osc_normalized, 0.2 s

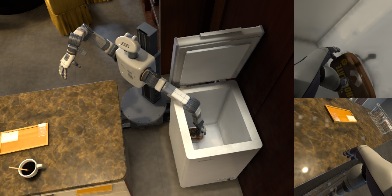R 518 -58 1031, 0 0 -100, 100 0 0, 96, tips 15 -12 123, 21 106 124, 4 106 125, -13 107 122, -28 104 102. L -75 609 131, 28 -30 -91, 72 -56 41, 74, tips 10 -29 123, 23 -124 115, -4 -111 124, -16 -125 114, -31 -111 97. Base. Camera 904 1062 2352, -36 -40 -84, -69 72 -5

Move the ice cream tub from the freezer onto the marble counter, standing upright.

[0.000, 0.000, 0.000, 0.000, 0.000, 0.000, -1.00, 0.000, 0.000, 0.000, 0.000, 0.000, 0.000, 0.000, 0.000, 0.000, 0.000, 0.000, 0.000, 0.000, 0.000, 0.000, 0.037, -0.038, -0.022, -0.018, -0.026, 0.002, -0.57, 0.000, 0.000, 0.000, 0.000, 0.000, 0.000, 0.000, 0.000, 0.000, 0.000, 0.000, 0.000, 0.000, 0.000, 0.000, 0.000, 0.000, 0.000]
